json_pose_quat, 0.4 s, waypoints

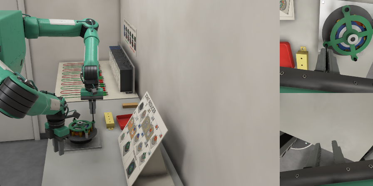R 347 -239 121, -1 0 -100, 70 -72 -1, 26. L 466 89 150, 0 0 -100, -100 -4 0, 5. Base. Camera 609 -1414 843, 6 93 -37, 100 -6 1
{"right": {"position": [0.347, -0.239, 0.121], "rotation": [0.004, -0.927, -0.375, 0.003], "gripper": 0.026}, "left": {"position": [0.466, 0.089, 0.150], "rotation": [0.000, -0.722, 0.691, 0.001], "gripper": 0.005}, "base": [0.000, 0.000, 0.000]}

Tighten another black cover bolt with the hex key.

{"right": {"position": [0.348, -0.239, 0.121]}, "left": {"position": [0.465, 0.090, 0.149], "rotation": [-0.002, -0.318, 0.948, 0.004], "gripper": 0.000}}
